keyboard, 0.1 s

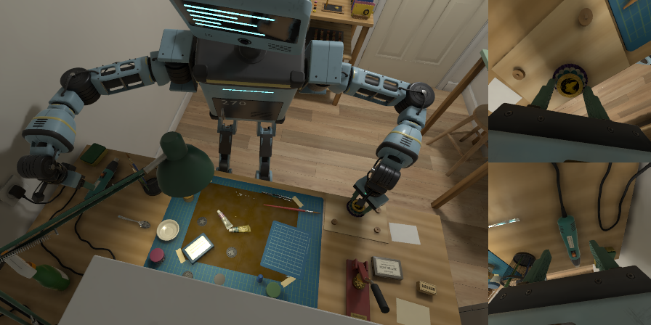R -559 877 488, 6 96 27, -97 -1 25, 74. L 475 951 460, 0 100 1, -49 -1 87, 55. Base. Camera 1760, 3 83 56, 100 -3 0

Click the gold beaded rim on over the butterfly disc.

L> d2 r10 w1 z25
